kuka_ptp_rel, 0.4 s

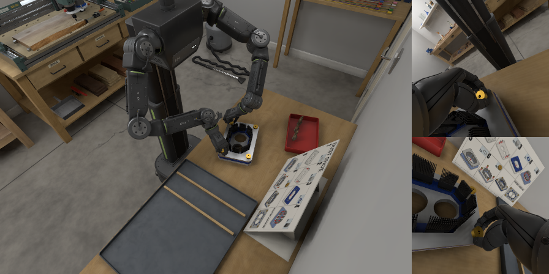R joints 21 41 -61 112 2 -78 80, 436 -168 898, 0 0 -100, 96 -27 0, 16, tips 9 26 104, 20 54 105, 6 55 105, -8 36 47, -18 35 42. L joints 69 16 -110 77 114 -66 -107, 373 18 897, 1 0 -100, 92 38 1, 14, tips 13 -27 104, 21 -51 105, 4 -56 105, -9 -36 47, -18 -35 42. Torso joints 884. Base. Camera 831 -752 1873, -40 48 -78, 80 59 -5

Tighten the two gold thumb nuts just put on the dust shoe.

R: PTP_REL {A1 0.02, A2 -0.05, A3 -0.01, A4 -0.04, A5 -0.01, A6 -0.03, A7 -0.02}
R: GRIP(0.7)
L: PTP_REL {A1 0.42, A2 0.77, A3 0.16, A4 1.21, A5 0.04, A6 0.68, A7 1.57}
L: GRIP(14.5)
L: SET_thumb({thumb_x 7.7, thumb_y 24.1, thumb_z 10.0})
L: SET_index({index_x 1.8, index_y -8.4, index_z 2.8})
L: SET_middle({middle_x 0.2, middle_y -12.5, middle_z 4.6})
